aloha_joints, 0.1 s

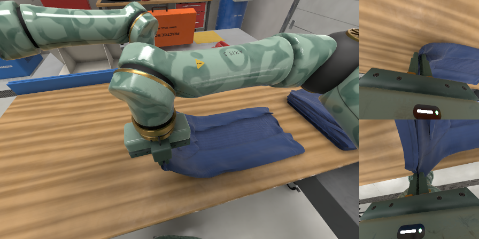R joints 106 3 -87 113 -117 111 57, 309 50 1020, -1 -1 -100, 30 -95 1, 3. L joints 115 25 -105 86 -105 99 45, 537 116 1017, 0 -1 -100, 29 -96 1, 7. Torso joints 301. Base. Head 3 49. Camera 159 4 1334, 66 3 -75, 5 -100 0
[2.001, 0.429, -1.838, 1.494, -1.832, 1.727, 0.782, 0.07, 1.850, 0.048, -1.512, 1.970, -2.041, 1.936, 0.991, 0.03, 0.301, 0.000, 0.000, 0.000, 0.049, 0.850]

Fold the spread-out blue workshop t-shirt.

[2.030, 0.396, -1.829, 1.453, -1.815, 1.764, 0.761, 0.07, 1.872, 0.085, -1.472, 1.987, -2.023, 1.981, 0.951, 0.01, 0.302, 0.000, 0.000, 0.000, 0.050, 0.850]
